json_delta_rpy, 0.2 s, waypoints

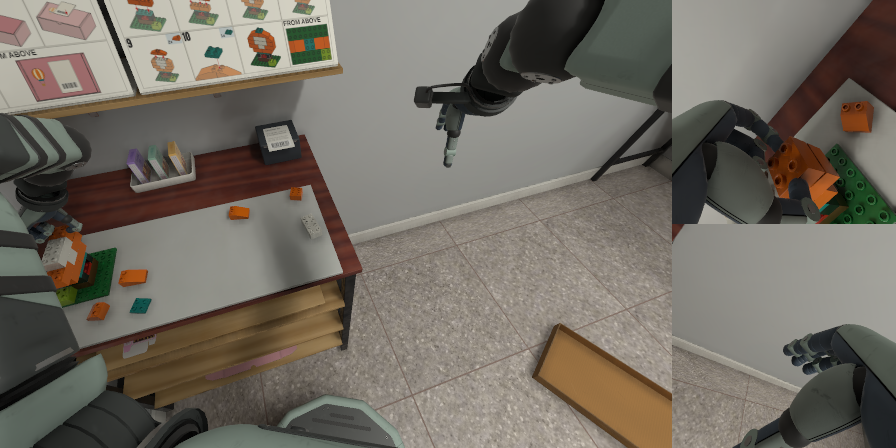R 549 -117 1104, 0 0 -100, 100 0 0, 81, tips 13 -10 103, 18 89 104, 3 90 105, -11 90 102. L 390 630 909, 1 0 -100, 46 -89 1, 17, tips 14 -19 91, 15 -58 92, 5 -38 52, -8 -36 46. Base. Camera 127 10 1399, 60 8 -79, 14 -99 0

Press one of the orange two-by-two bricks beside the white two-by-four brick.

{"right": {"position": {"x": 0.6, "y": 1.0, "z": -0.2}}, "left": {"position": {"x": -1.2, "y": -1.2, "z": -9.5}, "rotation": {"roll": -0.3, "pitch": 0.2, "yaw": 0.0}, "grip": 0.02, "thumb": {"thumb_x": 2.0, "thumb_y": -13.0, "thumb_z": -3.9}, "index": {"index_x": 2.1, "index_y": 13.5, "index_z": -5.7}, "middle": {"middle_x": 0.0, "middle_y": 0.4, "middle_z": 0.4}, "ring": {"ring_x": 0.0, "ring_y": 0.0, "ring_z": -0.1}}}
